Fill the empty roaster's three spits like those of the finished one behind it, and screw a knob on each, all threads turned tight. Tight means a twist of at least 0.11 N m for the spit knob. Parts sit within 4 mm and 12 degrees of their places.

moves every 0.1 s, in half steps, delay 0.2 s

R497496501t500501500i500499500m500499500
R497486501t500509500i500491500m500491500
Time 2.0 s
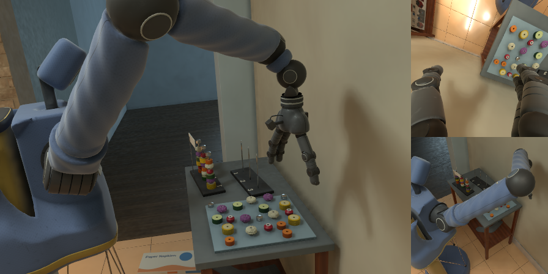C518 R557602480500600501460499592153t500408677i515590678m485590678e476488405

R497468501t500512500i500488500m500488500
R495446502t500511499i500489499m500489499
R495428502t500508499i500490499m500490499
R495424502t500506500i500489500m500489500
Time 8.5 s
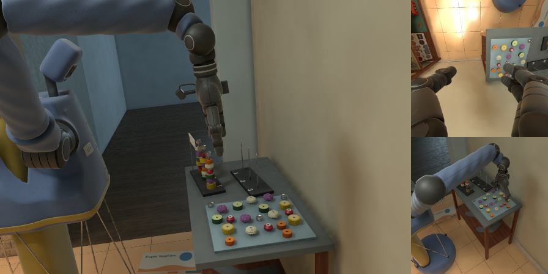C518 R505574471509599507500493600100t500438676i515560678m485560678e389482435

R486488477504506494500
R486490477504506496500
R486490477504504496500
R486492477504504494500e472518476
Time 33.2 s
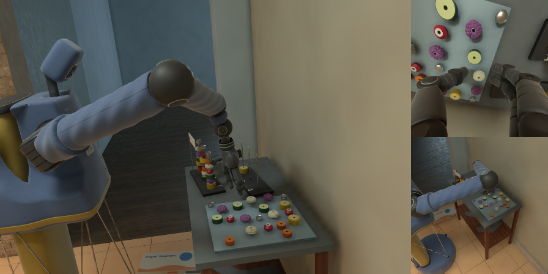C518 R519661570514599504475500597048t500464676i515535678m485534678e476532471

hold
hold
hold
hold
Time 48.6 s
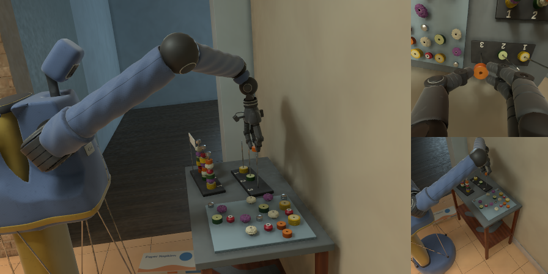C518 R545630605506600501477500597025t500476676i515523677m485524678e480517513

hold
hold
hold
hold
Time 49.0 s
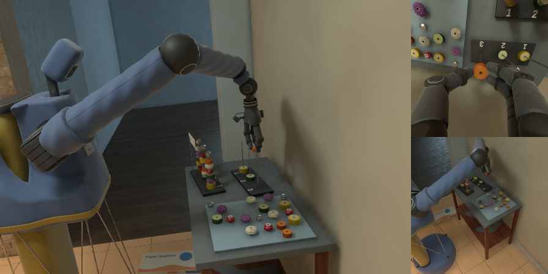C518 R545630605507600502477500597025t500476676i515523677m485524678e480517514

hold
R498506502
R500516504
R500516502
R498512502
R498510502
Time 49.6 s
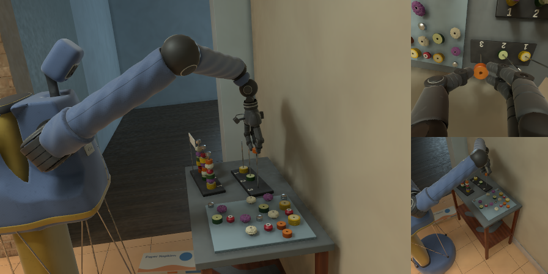C518 R546632605507600502477500597025t500476676i515523677m485524678e481518514

R498508502i500496499m500493497
hold
hold
R498498502
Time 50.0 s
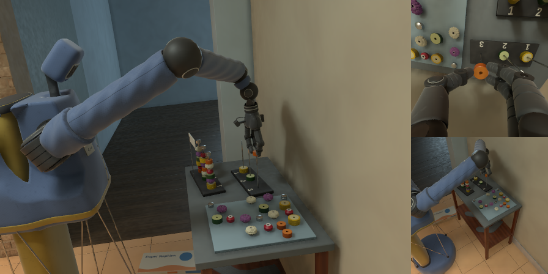C518 R546635605507600502477500597025t500476676i515523678m485524678e482520514

hold
hold
hold
R498516502
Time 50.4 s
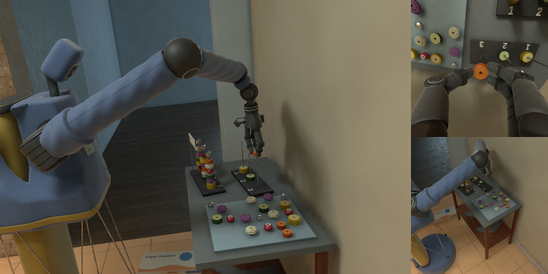C518 R546635605507600502477500597025t500476676i515524678m485524677e482520513

R498536502500500496500
R496556500503500484500e511528479
R492568497506500474500e511532461
R490572497508498468500e511536457
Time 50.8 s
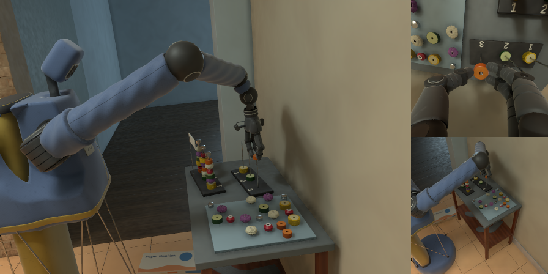C518 R546641605509600502477500597025t500477676i515524678m485524677e483523513

R492572499508498470500
R494578500505500480500
R498580500
R500576500e519548509
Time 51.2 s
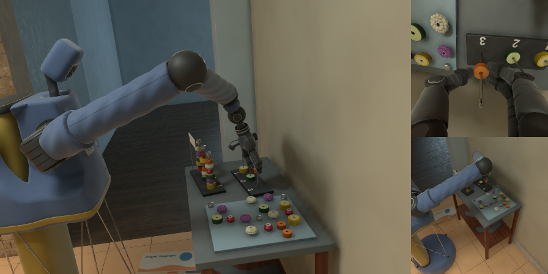C518 R545657605529595507476500597025t500477676i515524677m485524677e485529505

R500564500
R498542500
R498524500t500505498i500496500m500494499
R500512500t500502500i500499500m500498500
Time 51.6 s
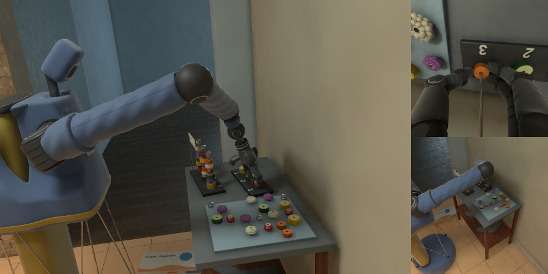C518 R545672605530595508476500597025t500477676i515524677m485524677e489539506

Rt500499500i500501500m500501500
Rt500498500i500502500m500502499
Rt500496500i500503500m500503499
Rt500496500i500504500m500503500
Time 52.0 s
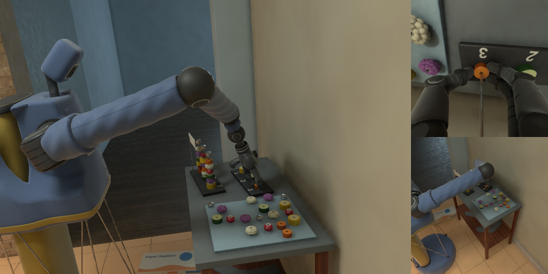C518 R545675605531595508476499597027t500476676i515525677m485526678e490541506

Ri500504500m500502500
Ri500504501m500501500
Ri500504501m500499500
Ri500504501m500499500
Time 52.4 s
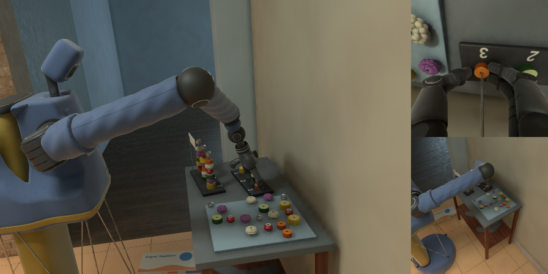C518 R545675605531595508476499597034t500472676i515527677m485529678e490541506

Ri500504501
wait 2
R498476502i500503501
R498452502
R496426502t500498500i500499500m500501500e484458497
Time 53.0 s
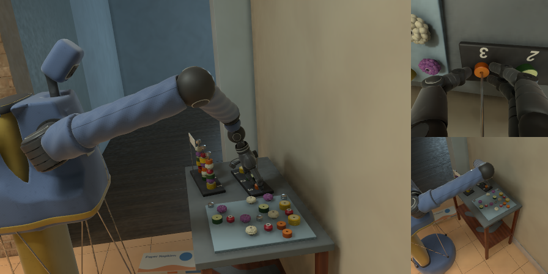C518 R545674605531595508476500597035t500472676i515530677m485528677e490541506

R492410501498500502500i500498500e480448497
R490398501497500508500t500498500e478448498
R488400499497500514500e478450502
R486400499495500518500e479452509
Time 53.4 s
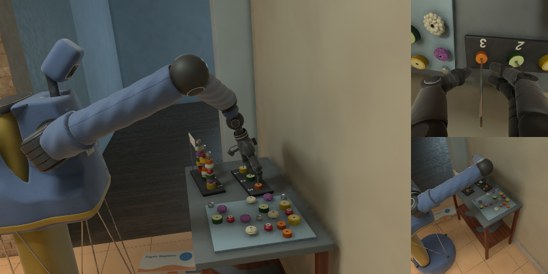C518 R544657605530595507476500597037t500470676i515530678m485528677e486532505

R484402493495502520500t500495500i500504500m500505500e479456509
R484416473495502516500i500505500m500506500e479464489
R485436449497500512500t500496500e478472466
R493478427497500508500e485492449
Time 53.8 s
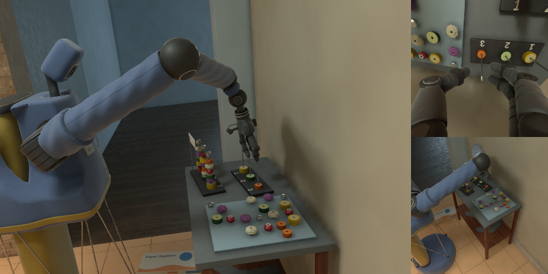C518 R541636603518598505476500597042t500467676i515532678m485531678e480520505

R503522420e496518444
R518560437e511540459
R529578460e521550479
R534584472e527556492
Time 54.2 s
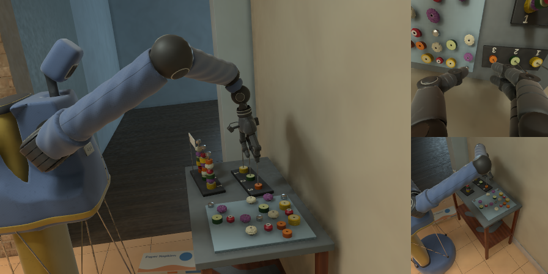C518 R541635587514599504476500597048t500464676i515535678m485534678e477517494

R532582474e524554494
R526572476e521548493
R521558479e517542493
R513540485
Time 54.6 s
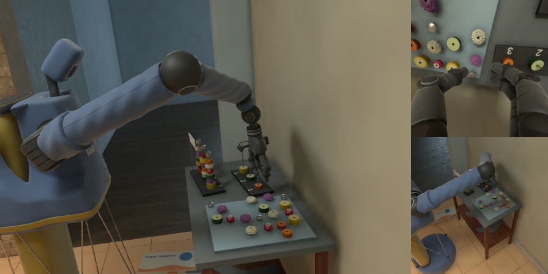C518 R549654580513599503477500597048t500464676i515535678m485535678e481528491

R507522492
R502508498
R500500502
hold
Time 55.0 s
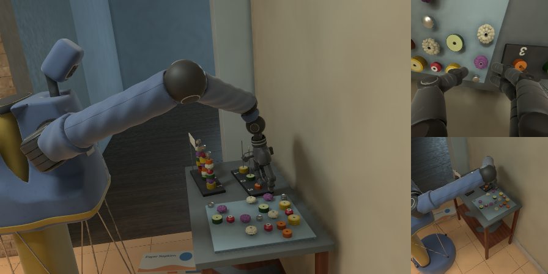C518 R552662577513599503477500597048t500464676i515535678m485535678e484534490

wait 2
R498518502
R500538502500498500500
R500548504
R498548502500500500500t500504500i500496500m500497500e514532507
